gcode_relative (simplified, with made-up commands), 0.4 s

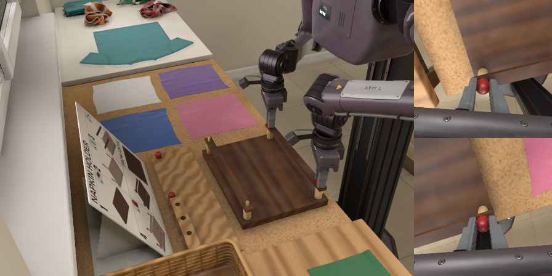R 258 -83 86, 0 0 -100, -25 -97 0, 19. L 258 217 85, 0 0 -100, -34 -94 0, 19. Base. Camera 763 900 814, -23 -78 -58, -95 32 -5

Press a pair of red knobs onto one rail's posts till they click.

T1 G91 G1 X-0.1 Y-0.1 Z-5.4 A0.0 B0.0 C0.0 S0.1
T2 G91 G1 X-0.1 Y0.2 Z-5.4 A0.0 B0.0 C0.0 S0.0
